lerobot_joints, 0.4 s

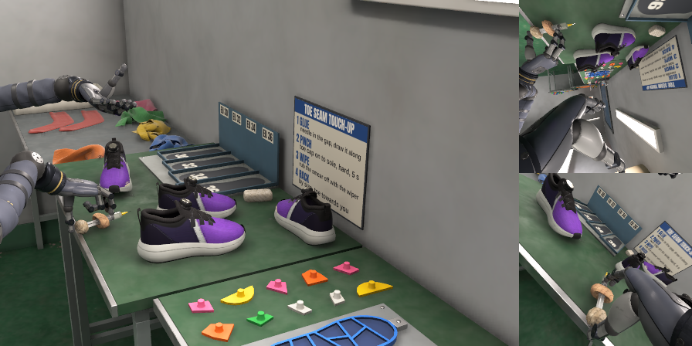R joints 21 15 -78 107 -16 -69 58, 375 89 892, 18 8 -98, 87 45 20, 90, tips 15 -6 124, 24 100 125, 6 99 126, -9 40 66, -21 39 60. L joints -15 46 7 117 -52 38 -49, 492 249 1186, 71 -44 55, -9 72 69, 96, tips 15 12 123, 21 -106 124, 4 -106 125, -13 -107 122, -28 -104 102. Torso joints 846. Base. Camera 440 -1322 1504, 24 91 -34, 97 -25 0
{"right_j1.pos": 21.5, "right_j2.pos": 14.6, "right_j3.pos": -77.8, "right_j4.pos": 106.8, "right_j5.pos": -16.2, "right_j6.pos": -68.8, "right_j7.pos": 58.4, "right_grip.pos": 94, "right_thumb_x.pos": 15.4, "right_thumb_y.pos": -5.6, "right_thumb_z.pos": 124.4, "right_index_x.pos": 23.9, "right_index_y.pos": 99.7, "right_index_z.pos": 125.1, "right_middle_x.pos": 6.2, "right_middle_y.pos": 99.3, "right_middle_z.pos": 125.6, "right_ring_x.pos": -9.5, "right_ring_y.pos": 39.9, "right_ring_z.pos": 66.4, "right_little_x.pos": -21.0, "right_little_y.pos": 39.0, "right_little_z.pos": 59.6, "left_j1.pos": -14.6, "left_j2.pos": 46.1, "left_j3.pos": 7.5, "left_j4.pos": 116.9, "left_j5.pos": -52.2, "left_j6.pos": 37.9, "left_j7.pos": -48.9, "left_grip.pos": 100, "left_thumb_x.pos": 15.1, "left_thumb_y.pos": 12.0, "left_thumb_z.pos": 123.1, "left_index_x.pos": 21.1, "left_index_y.pos": -105.7, "left_index_z.pos": 124.2, "left_middle_x.pos": 4.0, "left_middle_y.pos": -106.2, "left_middle_z.pos": 125.3, "left_ring_x.pos": -12.5, "left_ring_y.pos": -106.9, "left_ring_z.pos": 121.5, "left_little_x.pos": -28.1, "left_little_y.pos": -104.4, "left_little_z.pos": 102.2, "t1.pos": 845.8, "forward.pos": 0.0, "left.pos": 0.0, "turn_left.pos": 0.0}

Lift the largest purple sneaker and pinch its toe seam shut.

{"right_j1.pos": 21.5, "right_j2.pos": 14.6, "right_j3.pos": -77.8, "right_j4.pos": 107.0, "right_j5.pos": -16.2, "right_j6.pos": -69.0, "right_j7.pos": 58.3, "right_grip.pos": 95, "right_thumb_x.pos": 15.3, "right_thumb_y.pos": -5.6, "right_thumb_z.pos": 124.4, "right_index_x.pos": 23.8, "right_index_y.pos": 99.9, "right_index_z.pos": 125.1, "right_middle_x.pos": 6.2, "right_middle_y.pos": 99.5, "right_middle_z.pos": 125.6, "right_ring_x.pos": -9.5, "right_ring_y.pos": 39.9, "right_ring_z.pos": 66.5, "right_little_x.pos": -20.8, "right_little_y.pos": 38.9, "right_little_z.pos": 59.5, "left_j1.pos": -23.0, "left_j2.pos": 47.6, "left_j3.pos": 12.9, "left_j4.pos": 116.3, "left_j5.pos": -64.2, "left_j6.pos": 44.3, "left_j7.pos": -59.6, "left_grip.pos": 100, "left_thumb_x.pos": 15.1, "left_thumb_y.pos": 12.0, "left_thumb_z.pos": 123.1, "left_index_x.pos": 21.1, "left_index_y.pos": -105.7, "left_index_z.pos": 124.2, "left_middle_x.pos": 4.0, "left_middle_y.pos": -106.2, "left_middle_z.pos": 125.3, "left_ring_x.pos": -12.5, "left_ring_y.pos": -106.9, "left_ring_z.pos": 121.5, "left_little_x.pos": -28.1, "left_little_y.pos": -104.4, "left_little_z.pos": 102.2, "t1.pos": 844.6, "forward.pos": 0.0, "left.pos": 0.0, "turn_left.pos": 0.0}
